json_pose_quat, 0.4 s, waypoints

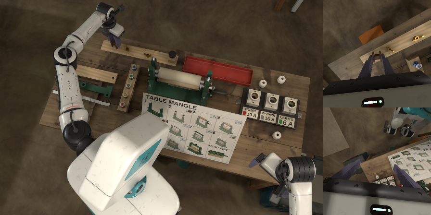R 394 -309 1150, 0 0 -100, 0 100 0, 128. L 480 611 836, 0 0 -100, 18 -98 0, 32. Base. Camera 94 -146 2214, 21 24 -95, 70 -71 -3
{"right": {"position": [0.394, -0.309, 1.150], "rotation": [0.000, 0.000, -1.000, 0.000], "gripper": 0.128}, "left": {"position": [0.480, 0.611, 0.836], "rotation": [0.000, -0.996, -0.090, -0.001], "gripper": 0.032}, "base": [0.000, 0.000, 0.000]}

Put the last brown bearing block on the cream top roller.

{"right": {"position": [0.393, -0.310, 1.150]}, "left": {"position": [0.479, 0.529, 0.959], "rotation": [-0.001, -0.989, -0.150, 0.002], "gripper": 0.000}}
